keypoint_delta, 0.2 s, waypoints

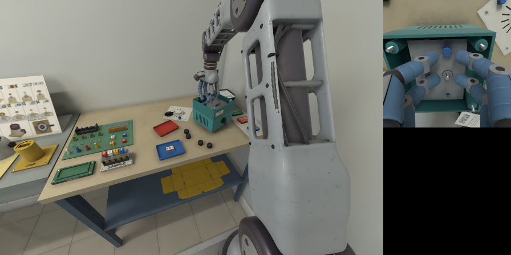R 84 337 665, 0 100 0, -63 0 78, 21, tips 18 -18 147, 18 18 147, -18 18 147, -18 -18 146. Base. Head -19 39. Camera 503, 0 63 78, 100 0 0

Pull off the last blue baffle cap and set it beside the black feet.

R500517500497500503503500496i500500500m500500500r500500500
